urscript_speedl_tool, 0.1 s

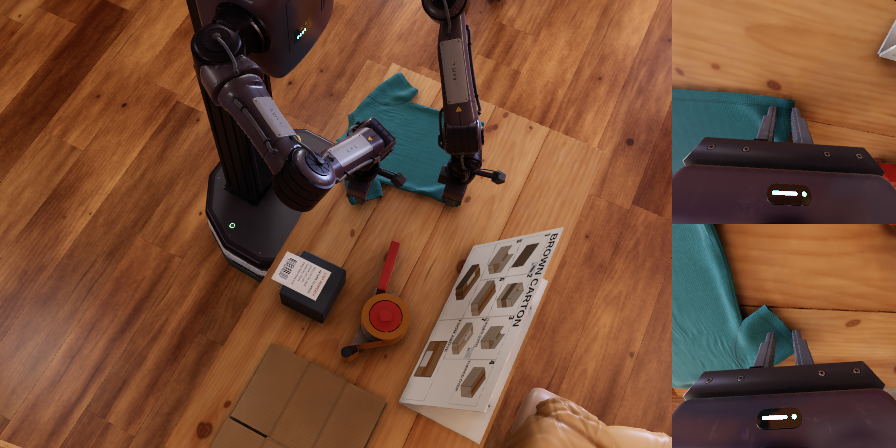R 69 1606 825, 0 100 1, -34 1 -94, 24. L 292 1606 818, 0 100 0, -34 0 -94, 21. Base. Camera 1624, 0 91 42, 100 0 0

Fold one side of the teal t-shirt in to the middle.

speedl(in_tool([0.000, 0.000, 0.010, 0.00, 0.00, 0.00]), a=5) # right
rq_move(199) # right
speedl(in_tool([-0.008, 0.004, 0.020, 0.00, 0.00, 0.00]), a=5) # left
rq_move(207) # left
set_base([0.000, 0.000, 0.00])
